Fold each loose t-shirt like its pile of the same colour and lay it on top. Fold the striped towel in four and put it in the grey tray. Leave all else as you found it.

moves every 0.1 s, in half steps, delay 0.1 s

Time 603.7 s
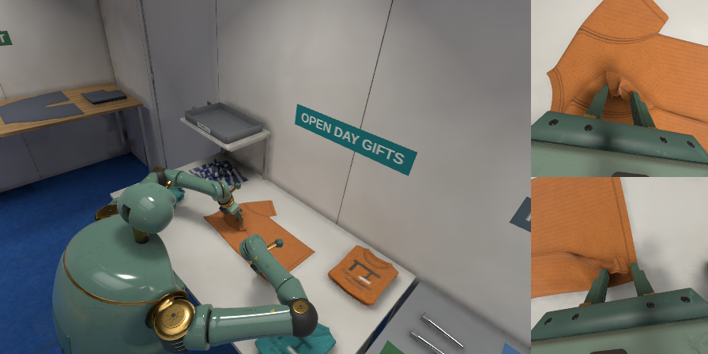C534 R517743440531591529569500427040e532686359 L481744514532591527565500424039e395695523

R509512507 L505516505
R502506502500500500500 L502506504
R500500500 L500500500
hold
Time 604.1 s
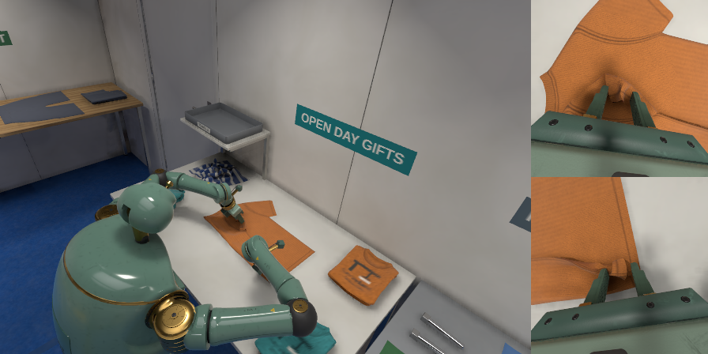C534 R518746442531590529569499427040e532688360 L482747516532591528565500424039e396698522

hold
hold
R498498500500500500490 L500498500500500500484
R498500498500500500490
R500500498500500500490
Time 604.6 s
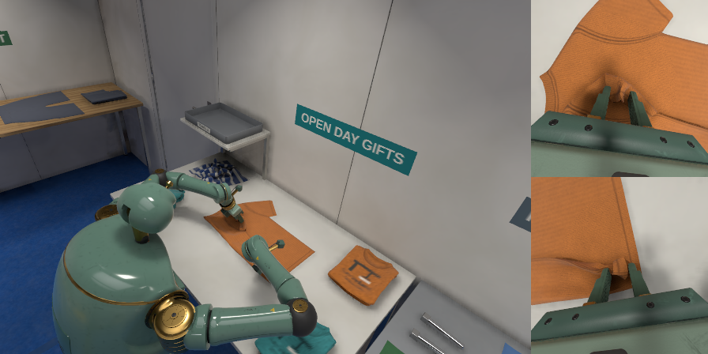C534 R518746442531590529569499427030e532688361 L482747515532591527565500424023e396698522

hold
R500498500
hold
R498498500500500500490 L498500498500500500485
R498498500500500500490
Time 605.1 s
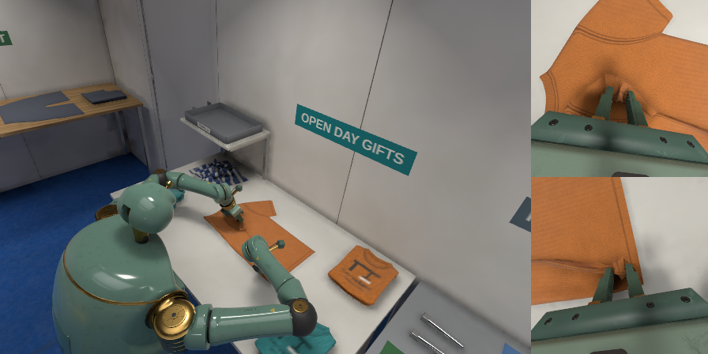C534 R519746442531591529569499427022e532688360 L482747515532591527565500424023e396698522

R500498498500500500497
R500500498 L500498500
R500500498500500500497
hold
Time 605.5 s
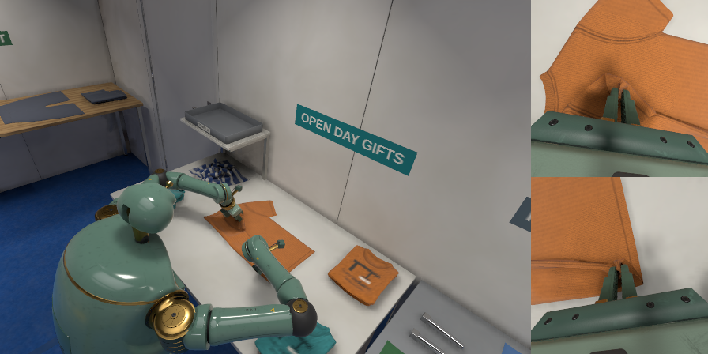C534 R519746442531591529569500427009e532688360 L482748515532591527565500424007e396698522

R498498500 L498498500500500500495
hold
hold
hold
